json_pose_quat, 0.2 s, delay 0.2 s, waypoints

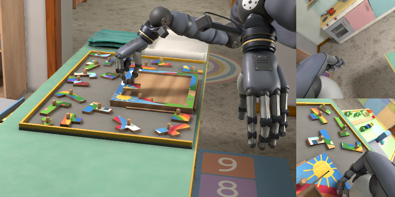R 466 -291 73, 0 4 -100, 100 7 0, 2, tips 15 32 124, 16 56 126, 6 44 71, -10 40 63, -21 39 57. L 359 430 231, 0 0 -100, -17 -99 0, 96, tips 15 12 123, 21 -106 124, 4 -106 125, -13 -107 122, -28 -104 102. Base. Camera 707 1186 595, -19 -91 -37, -98 19 5
{"right": {"position": [0.466, -0.291, 0.073], "rotation": [0.014, -0.684, -0.730, -0.013], "gripper": 0.002, "thumb": [0.015, 0.032, 0.124], "index": [0.016, 0.056, 0.126], "middle": [0.006, 0.044, 0.071], "ring": [-0.010, 0.040, 0.063], "little": [-0.021, 0.039, 0.057]}, "left": {"position": [0.359, 0.430, 0.231], "rotation": [0.001, 0.996, -0.084, -0.001], "gripper": 0.096, "thumb": [0.015, 0.012, 0.123], "index": [0.021, -0.106, 0.124], "middle": [0.004, -0.106, 0.125], "ring": [-0.013, -0.107, 0.122], "little": [-0.028, -0.104, 0.102]}, "base": [0.000, 0.000, 0.000]}

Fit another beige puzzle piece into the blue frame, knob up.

{"right": {"position": [0.468, -0.292, 0.058], "rotation": [0.015, -0.699, -0.715, -0.017], "gripper": 0.001, "thumb": [0.016, 0.036, 0.123], "index": [0.017, 0.051, 0.124], "middle": [0.006, 0.044, 0.072]}, "left": {"rotation": [0.000, 0.996, -0.086, -0.001]}}
